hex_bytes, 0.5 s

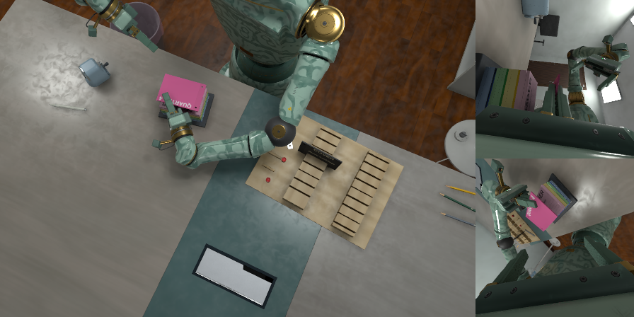R -297 1006 646, 58 77 -26, -46 57 68, 110. L -256 1120 514, -39 -4 92, 12 -99 2, 3. Base. Camera 1991, -2 96 26, 100 2 0

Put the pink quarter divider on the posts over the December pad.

8008008008008008000007EC75A7FA800800800FEF800800800
